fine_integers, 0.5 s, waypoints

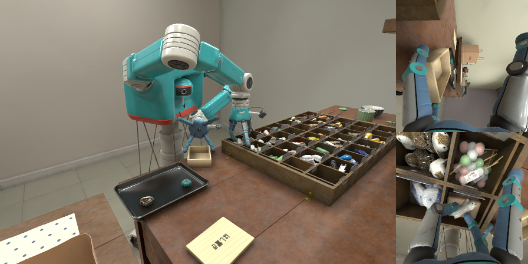R 439 -174 56, 4 -6 -100, -84 -55 0, 16, tips 0 -16 124, 93 0 111, 0 14 123, -97 0 108. L 305 -263 74, 44 -90 -4, 65 28 71, 126, tips 0 98 105, 78 0 121, 0 -78 121, -100 0 105. Camera 625 -924 373, -41 84 -35, 90 43 -3
43931,-17392,5615,27334,-14760,941,1610,0,-1568,12352,9296,0,11140,0,1383,12325,-9660,0,10806,30499,-26322,7399,13157,9328,-2569,12610,0,9831,10530,7781,0,12058,0,-7782,12057,-9966,0,10519

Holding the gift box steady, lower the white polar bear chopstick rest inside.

43988,-14927,8828,25242,-18669,-171,1647,0,-1524,12378,9617,0,10816,0,1392,12320,-9695,0,10858,30474,-26289,7427,13154,9327,-2567,12610,0,9808,10547,7778,0,12109,0,-7778,12109,-9945,0,10542
